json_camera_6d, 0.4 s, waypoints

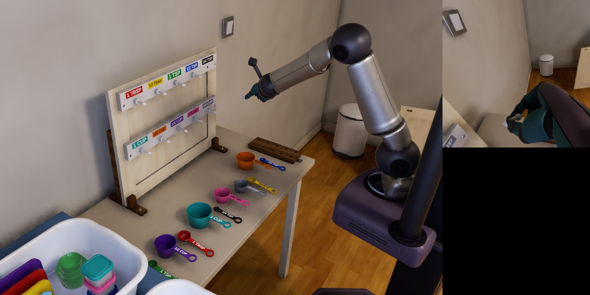R 108 -200 1493, -58 32 75, 63 -42 66, 0, tips 15 39 124, 16 56 125, 7 45 63, -10 43 56, -22 42 51. Base. Camera 904, 1 -85 -52
{"arm": {"position": [0.108, -0.200, 1.493], "rotation": [-0.525, -0.850, -0.046, 0.626, -0.422, 0.656], "gripper": 0.000, "thumb": [0.015, 0.039, 0.124], "index": [0.016, 0.056, 0.125], "middle": [0.007, 0.045, 0.063], "ring": [-0.010, 0.043, 0.056], "little": [-0.022, 0.042, 0.051]}, "base": [0.000, 0.000, 0.000]}

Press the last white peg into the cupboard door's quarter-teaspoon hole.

{"arm": {"position": [0.062, -0.255, 1.415], "rotation": [-0.151, -0.897, -0.415, 0.620, -0.413, 0.668], "gripper": 0.000, "thumb": [0.016, 0.049, 0.121], "index": [0.018, 0.047, 0.122], "middle": [0.007, 0.045, 0.063], "ring": [-0.010, 0.044, 0.056], "little": [-0.022, 0.042, 0.051]}, "base": [0.000, 0.000, 0.000]}
